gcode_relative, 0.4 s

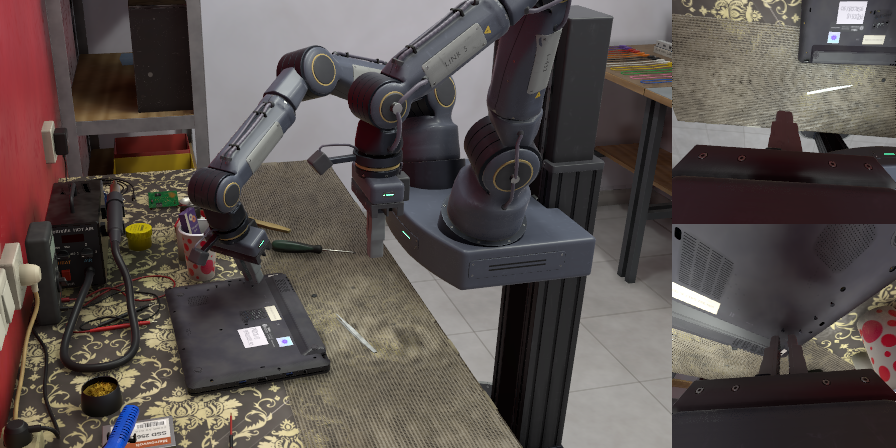R 483 75 47, -30 -30 -90, 71 -71 0, 10. L 340 384 233, 0 1 -100, 0 -100 -1, 0. Base. Camera 653 1405 747, -22 -89 -41, -97 24 1

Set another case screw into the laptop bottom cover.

T1 G91 G1 X-33.7 Y-43.1 Z57.4 A0.5 B-0.9 C-6.9 S9.8
